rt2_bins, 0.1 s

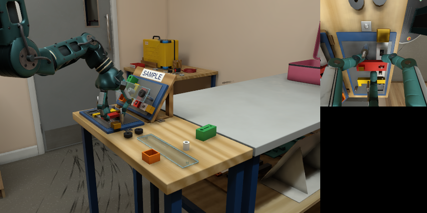R 377 133 891, 1 4 -100, -88 47 1, 48, tips 0 -33 152, 27 15 152, -28 16 152. Base. Camera 22 -719 1192, 52 80 -29, 84 -55 -1

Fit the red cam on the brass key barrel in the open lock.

0 128 128 131 128 128 128 167 128 128 128 128 128 128 128 128 128 128 128 128
